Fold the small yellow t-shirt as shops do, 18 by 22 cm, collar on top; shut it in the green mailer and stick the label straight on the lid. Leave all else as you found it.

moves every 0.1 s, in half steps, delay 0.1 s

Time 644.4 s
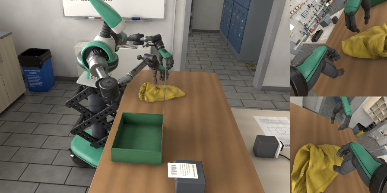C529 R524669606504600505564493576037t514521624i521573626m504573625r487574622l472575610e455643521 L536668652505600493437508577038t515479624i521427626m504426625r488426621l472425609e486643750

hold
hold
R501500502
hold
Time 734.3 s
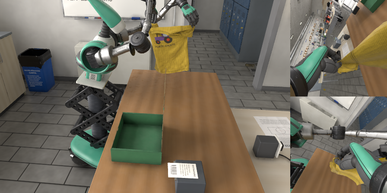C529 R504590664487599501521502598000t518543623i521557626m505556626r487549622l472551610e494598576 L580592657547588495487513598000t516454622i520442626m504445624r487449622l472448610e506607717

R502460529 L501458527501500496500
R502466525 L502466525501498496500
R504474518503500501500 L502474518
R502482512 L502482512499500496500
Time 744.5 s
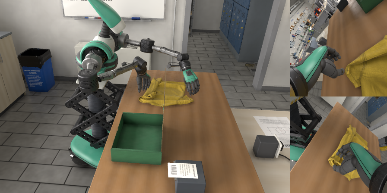C529 R495675585496599485526515595036t515521625i521573625m504573625r487573622l472575610e431627514 L571678580518598498477506597038t514479624i521427626m504427625r487426622l473424609e505631669

R547478490507530495500t500498500m500501500r500501500 L513478563496468508500i500499500m500499500
R557480488509530495500 L514480576494468508500
R566482488508530493500i500501500m500501500r500501500l500501500 L516480583494468508500i500499500m500499500r500499500e515484586
R570484488508532493500 L518482587494468508500e509482581
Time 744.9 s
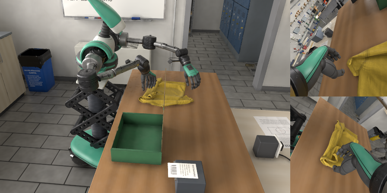C529 R505671583497600492546509588040t515519624i521574625m504574625r487575622l472577610e431627514 L573673592513599499456507590041t514481624i521425626m504425625r487425622l473422609e510629684

R574486489507532495500t500499500m500501500r500501500l500501500 L516484590496470508500t501501500l500499500e504484579
R574488489507530495500 L514488590496470508500e500490574
R575492491506530494500t500499500i500501500m500501500r500501500l500501500 L515490586496470508500i500499500m500499500r500499500e496492567
R571494490506530494500 L513494580496468508500t500501500e493492560
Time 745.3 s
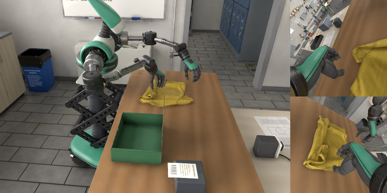C529 R520668581499600498564502576042t515518624i521575625m504575625r487576622l472578610e438630514 L577670610508600498437507577043t515482624i521425626m504424625r487424622l473422609e511626701

R567498492506532494500e532506508 L508496571496470508500
R566500494504532494500 L505498564498472505500
R564498497502534495500t500499500m500501500r500501500l500501500 L504498560500476500500l500499500
R563502497501534496500 L503500556502476499500
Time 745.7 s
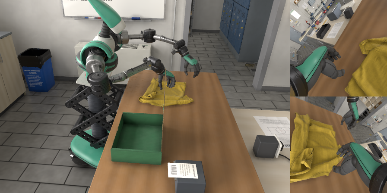C529 R535667579502600502580497560043t515518624i522576625m504576625r487576622l472578610e445632516 L579670625504600496422506562044t515483624i521424626m504423626r487423622l473422609e509625713

R563504499499534496500 L504500554500476500500
R564506501499534496500 L502502554500476500500
R565506503499534496500i499501500 L502504554501478502500t500501500
R566508502501534496500 L501504551501478502500
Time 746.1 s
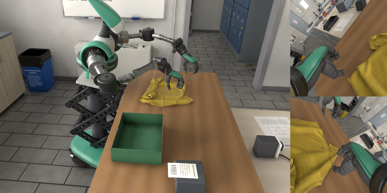C529 R548668579504600502592495539044t514517624i522576625m504577625r487577622l472579610e455635520 L579670637505600497412506547044t515483624i521424626m504423626r487423622l472421610e507625721

R567510504501534496500i500501500 L498504549500476500500e487494530
R567514504499534496500 L497508547500476500500e488494527
R568514506499534496500t501499500r500501500l500501500 L498508549500476500500i500499500m500499500r500499500e490496525
R568518506499534496500e554508540 L497512546500476500500
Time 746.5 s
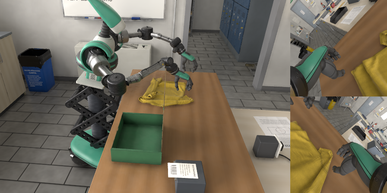C529 R562670579507600501599493516045t514517624i521577625m504577625r487577622l472579610e466638526 L580671647505600498405506532045t515483624i521424626m504423626r487423622l472421610e505624727

R566518507499532496500e551504542 L497510541500478500500
R542512505499520498500 L497506527
hold
L498500501502500499500
